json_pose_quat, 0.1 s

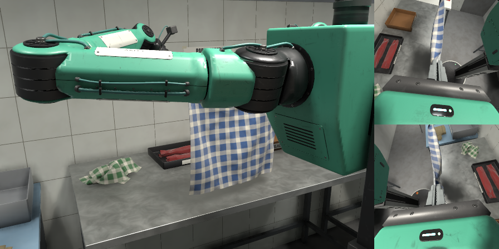R 412 -162 426, 4 76 -65, 100 -6 -2, 2. L 437 191 426, -6 -77 -64, -100 8 0, 2. Base. Camera -421 677 567, 85 -46 -27, -48 -87 -3
{"right": {"position": [0.412, -0.162, 0.426], "rotation": [0.293, -0.663, -0.619, -0.301], "gripper": 0.002}, "left": {"position": [0.437, 0.191, 0.426], "rotation": [0.313, 0.613, -0.666, 0.288], "gripper": 0.002}, "base": [0.000, 0.000, 0.000]}

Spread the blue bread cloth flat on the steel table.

{"right": {"position": [0.411, -0.162, 0.426], "gripper": 0.004}, "left": {"position": [0.437, 0.191, 0.427], "gripper": 0.004}}
